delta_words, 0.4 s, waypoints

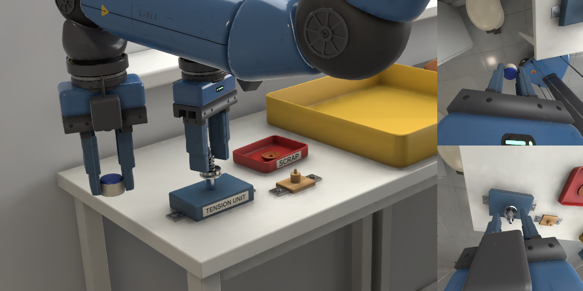R -35 394 999, 0 100 0, 54 0 84, 44. L -148 342 808, 0 100 0, 97 0 26, 28. Base. Camera 472, -2 35 94, 100 5 0

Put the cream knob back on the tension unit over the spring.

R right 12 up 42 away 15 tipaway 0 L right 29 down 1 away 50 tipaway 0 close 28 B500500500
